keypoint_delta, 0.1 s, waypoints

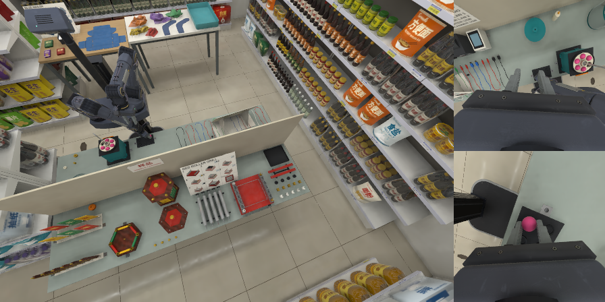R -669 1370 801, 14 98 15, 73 0 -68, 30. L -576 916 638, 0 98 -20, -100 0 0, 37. Base. Camera 1399, 4 90 44, 100 -5 0

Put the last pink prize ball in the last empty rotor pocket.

R500482500523500480479500521 L500500500
